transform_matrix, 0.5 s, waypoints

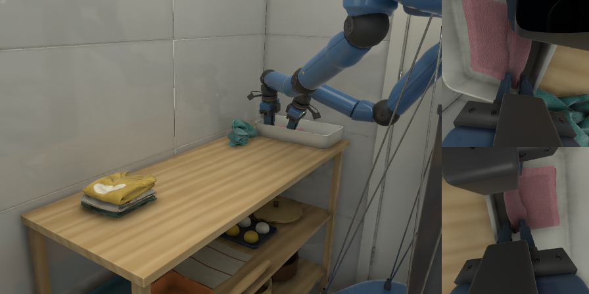R 623 3 44, 38 -1 -92, 43 -88 19, 21. L 717 48 44, 11 -15 -98, -42 89 -18, 21. Base. Camera -744 1120 526, 83 -47 -31, -49 -87 2
right matrix: 0.817 0.431 0.383 0.623 0.471 -0.882 -0.011 0.003 0.333 0.189 -0.924 0.044; gripper: 0.021
left matrix: -0.899 -0.423 0.113 0.717 -0.436 0.887 -0.148 0.048 -0.038 -0.183 -0.982 0.044; gripper: 0.021
base: 0.000 0.000 0.000

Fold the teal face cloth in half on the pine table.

right matrix: 0.799 0.430 0.421 0.620 0.503 -0.861 -0.075 0.005 0.330 0.272 -0.904 0.133
left matrix: -0.890 -0.431 0.151 0.712 -0.456 0.860 -0.228 0.055 -0.032 -0.272 -0.962 0.135
